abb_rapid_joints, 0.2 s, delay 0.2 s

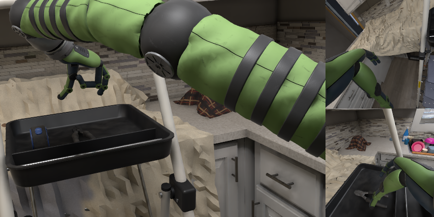R joints -14 61 -66 38 -9 81 126, 790 -536 1178, 40 -35 -85, -70 -72 -3, 52, tips 15 -6 144, 15 89 143, 7 34 81. L joints -33 31 -1 83 -45 51 50, 671 -6 1215, 0 0 -100, -100 0 0, 118, tips 15 27 141, 23 -110 144, 6 -110 144. Torso joints 505. Camera 241 217 1359, 39 -89 -25, -92 -39 -6
T_ROB_R: MoveAbsJ [-13.9,60.8,-65.7,38.0,-9.5,81.0,125.7], vmax, fine, tool0;
T_ROB_R: g_MoveTo 52.3;
T_ROB_R: Set_thumb [15.3,-6.2,143.7];
T_ROB_R: Set_index [14.8,88.7,143.4];
T_ROB_R: Set_middle [6.8,33.5,80.7];
T_ROB_L: MoveAbsJ [-32.7,30.6,-0.6,83.0,-45.3,50.6,50.3], vmax, fine, tool0;
T_ROB_L: g_MoveTo 118.1;
T_ROB_L: Set_thumb [15.1,27.5,140.9];
T_ROB_L: Set_index [23.2,-110.2,143.8];
T_ROB_L: Set_middle [6.1,-110.3,143.7];
Set_torso [504.9];

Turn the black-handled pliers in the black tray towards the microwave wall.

T_ROB_R: MoveAbsJ [-14.1,60.4,-65.9,37.5,-9.6,81.9,125.3], vmax, fine, tool0;
T_ROB_R: g_MoveTo 51.8;
T_ROB_R: Set_thumb [15.3,-6.7,143.3];
T_ROB_R: Set_index [14.7,88.4,143.4];
T_ROB_R: Set_middle [6.8,33.4,81.0];
